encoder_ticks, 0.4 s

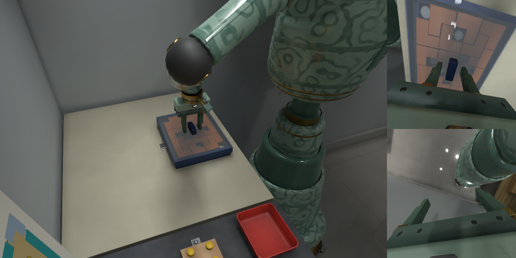R joints -2 60 -54 119 68 -86 80, 131 -282 784, -26 4 -96, 3 100 3, 110. L joints 30 66 -76 114 65 -72 45, 269 321 806, 1 0 -100, 53 85 0, 45. Torso joints 425. Base. Camera -202 898 1410, 48 -60 -64, -78 -63 0
2029,2726,1429,3406,2820,1065,2960,110,2388,2796,1179,3346,2784,1233,2562,45,425,0,0,2048

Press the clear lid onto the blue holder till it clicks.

2030,2726,1429,3405,2821,1065,2959,110,2444,2827,1201,3488,2874,1088,2670,72,425,0,0,2048
